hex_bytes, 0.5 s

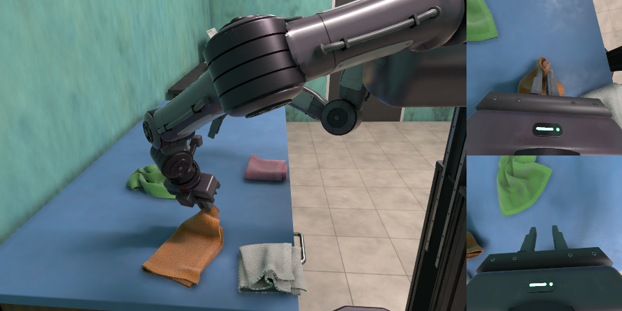R -76 370 1019, -37 93 8, 24 1 97, 32. L -86 446 716, 22 85 49, 91 0 -41, 8. Base. Camera 1285, -2 41 91, 100 4 0

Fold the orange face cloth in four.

8007FA7FE800800800B4B7118015B4815B96805F2A800800800
